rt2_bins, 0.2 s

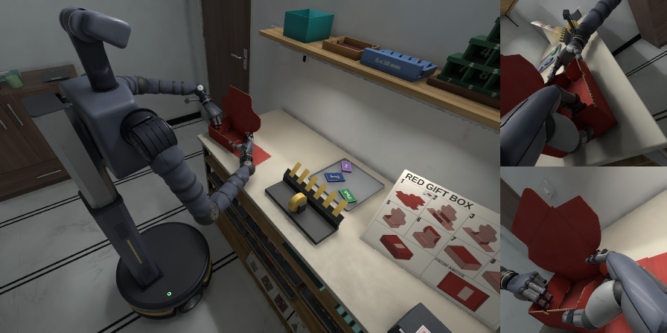R 540 -58 65, 4 99 -10, 100 -3 9, 96, tips 21 4 125, 22 114 121, 16 126 120, -11 46 106, -19 34 61. L 550 140 46, 2 -17 -99, 4 99 -17, 12, tips 16 -36 123, 23 -63 125, 6 -63 124, -11 -44 58, -22 -41 52. Base. Camera -146 -823 807, 53 52 -67, 71 -70 2

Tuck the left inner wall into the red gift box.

0 128 128 128 128 128 128 26 128 128 128 128 128 128 128 128 128 128 128 128 128 128 128 129 128 134 128 128 128 254 128 127 127 128 128 128 128 129 127 128 128 128 128 128 128 128 128 128
